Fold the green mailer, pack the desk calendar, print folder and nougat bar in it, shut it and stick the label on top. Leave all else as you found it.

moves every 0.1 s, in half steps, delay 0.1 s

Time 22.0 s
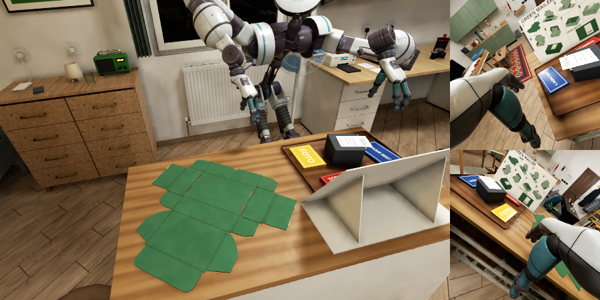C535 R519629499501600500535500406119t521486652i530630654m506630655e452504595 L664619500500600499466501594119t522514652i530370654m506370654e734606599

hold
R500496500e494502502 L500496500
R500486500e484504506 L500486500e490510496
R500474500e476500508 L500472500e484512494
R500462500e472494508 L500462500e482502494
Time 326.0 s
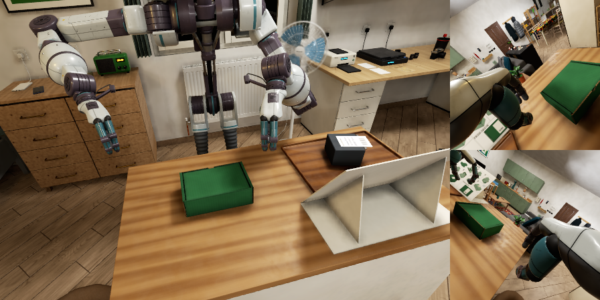C535 R397615426518594471551466421050t522523653i530593655m506593655e303542548 L529615422498598482512518598034t521469653i530415655m506414654e586632535

hold
L500500500 B500501500
B500504499
B499508498
B498512497
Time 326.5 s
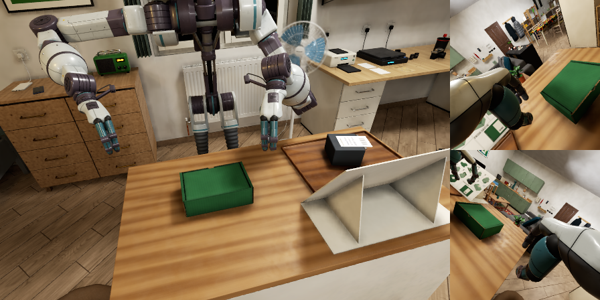C535 R397616426518594471551466421050t522523653i530593655m506593655e303542548 L530615422499598482512518598034t521469653i530415655m506414654e587632535

B498516496
B498520494
B497524493
B496527493
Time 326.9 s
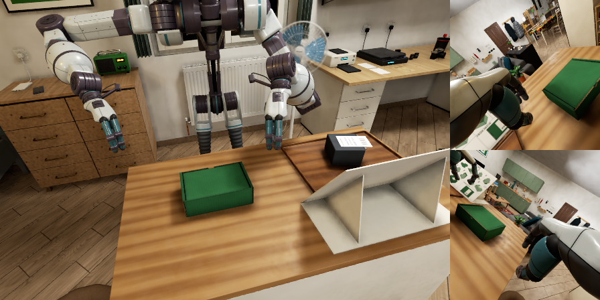C535 R402615429518594471550466420050t522523653i530593655m506593655e311542553 L535615423498598482514518598034t521469653i530415655m506414654e595632535

B496530492
B496533491
B496535491
B496537490
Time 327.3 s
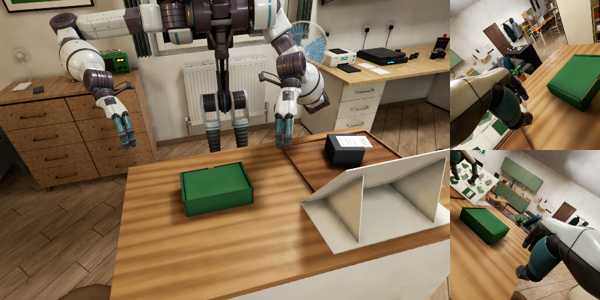C535 R410615433517594471548466419050t522523653i530593655m506593655e321542559 L542615425498598483516518597034t521469653i530415655m506414654e604632536

B496538490
R500500500 B495539489
B495540490
B495540489
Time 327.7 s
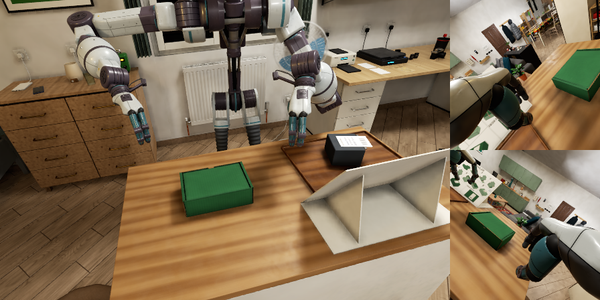C535 R421615439516594470546466418050t522523653i530593655m506593655e336542567 L554615427497598483518518597034t521469653i530415655m506414654e618632536

B495539490
B495538490
B496537490
B496535490
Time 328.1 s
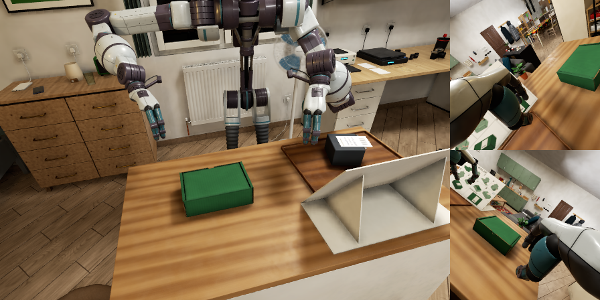C535 R434615445515594470543466416050t522523653i530593655m506593655e352542575 L566615429497598483521518596034t521469653i530415655m506414654e633632536

B496533491
B496530492
B497527493
B497524494
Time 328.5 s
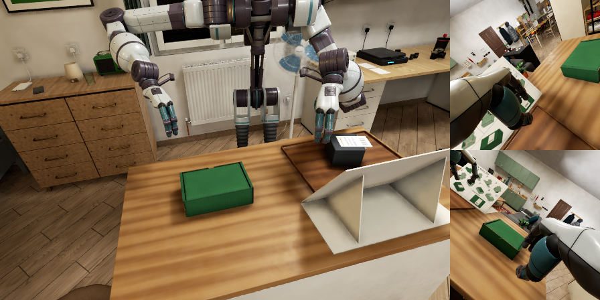C535 R444615450515594469541466415050t522523653i530593655m506593655e366542582 L576615430496598483524518596034t521469653i530415655m506414654e646632535

B498521495
B498517495
B498512496
B499508498
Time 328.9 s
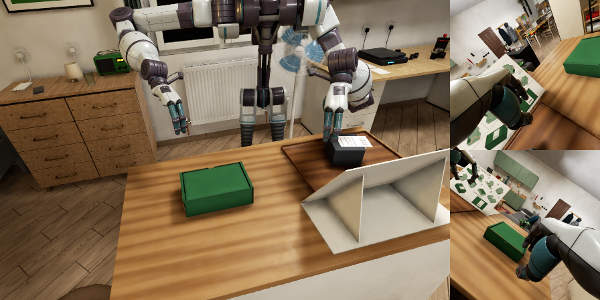C535 R451615452514594469540466415050t522523653i530593655m506593655e375542586 L582615430496598483525518595034t521469653i530415655m506414654e654632534

hold
hold
hold
hold
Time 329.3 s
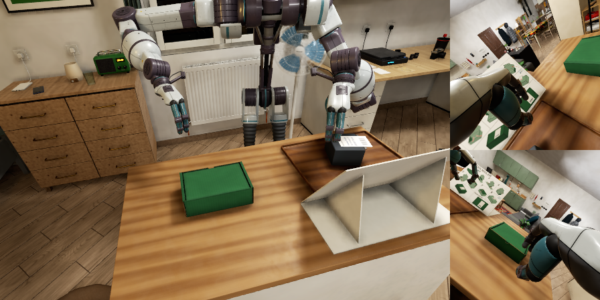C535 R452615453514594469539466414050t522523653i530593655m506593655e377542587 L583615431496598483526518595034t521469653i530415655m506414654e656632534

hold
hold
hold
hold
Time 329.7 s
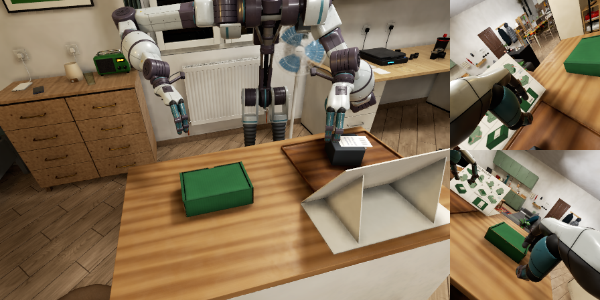C535 R452615453514594469539466415050t522523653i530593655m506593655e377542587 L583615431496598483526518595034t521469653i530415655m506414654e656632534

hold
R482500498 L510500504498506502500
R464498495 L522502508496512506500
R438498495 L538502515494520512500
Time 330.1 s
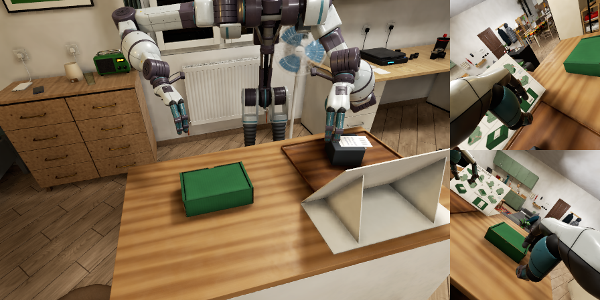C535 R451615453514594469539466415050t522523653i530593655m506593655e377542588 L584615431495598483527518595034t521469653i530415655m506414654e657632535

R418498493 L548502519490528516500
R402498490e502504528 L556502521488532516500
R396498488e502508524 L556504521490534518500
R394498488 L554504519490534518500
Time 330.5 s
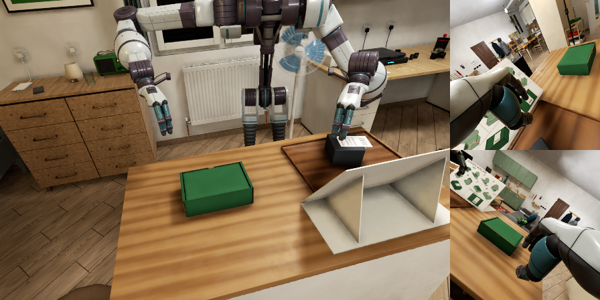C535 R435615451514594469539466415050t522523653i530593655m506593655e377542593 L592615434483596478542527587034t521469653i530415655m506414654e669630548

R394498486 L554504517490534520500
R396502488 L554506519490534520500
R396500488 L556504517490534518500e533484547
R396498488 L554504517490532518500
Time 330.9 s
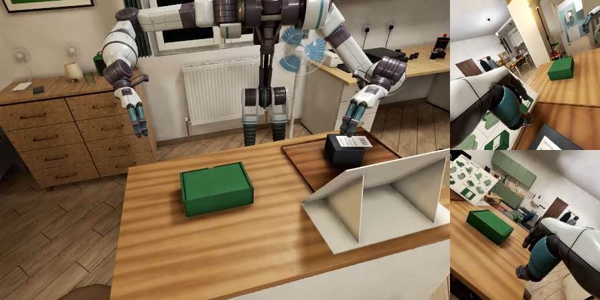C535 R413615449515594469540466415050t522523653i530593655m506593655e377544596 L602616438466591477558539572034t521469653i530415655m506414654e682624561

R396500488 L552506517490534518500
R400502488 L552506515490534518500
R408500489 L552504515490534518500
R428500491 L552504515490534518500
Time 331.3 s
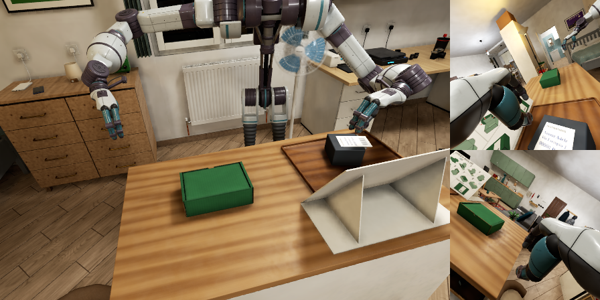C535 R392614446515594469540466415050t522523653i530593655m506593655e377545594 L613616442451584479567552553034t521469653i530415655m506414654e684623567

R450498493 L552504515490536518500
R476500498 L552504515490536518500
L552504515490536518500
L552506517490536516500
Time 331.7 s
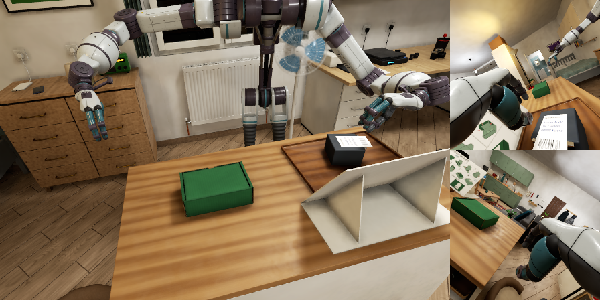C535 R380613445515594469540466415050t522523653i530593655m506593655e377544591 L623617446436576486570565531034t521469653i530415655m506414654e681625564

R500500500 L552506517490534516500
L552506515492534516500
L550508515492534514500
L540518513494528512500
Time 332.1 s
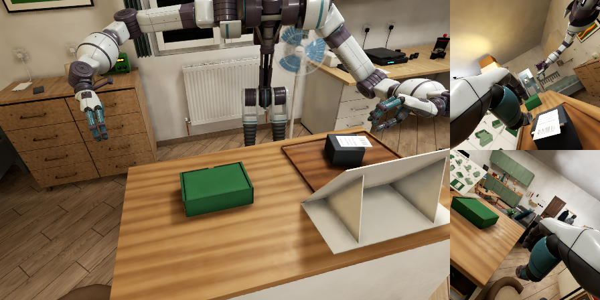C535 R380614445514594469540466415050t522523653i530593655m506593655e377544591 L634617450425566497566575508034t521469653i530415655m506414654e679624557

L528532508496522508500
L514542504
L504542502
L498530502500502498500
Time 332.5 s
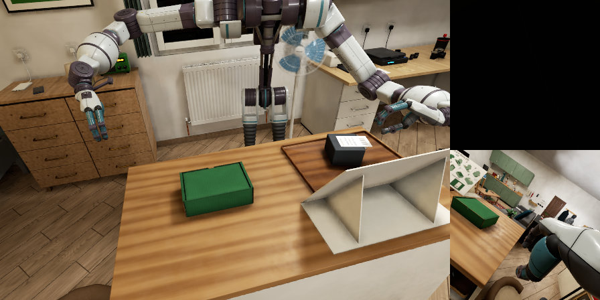C535 R380614444514594469540466415050t522523653i530593655m506593655e377544591 L640624452421561505561579496034t521469653i530415655m506414654e677624551

hold
hold
hold
hold
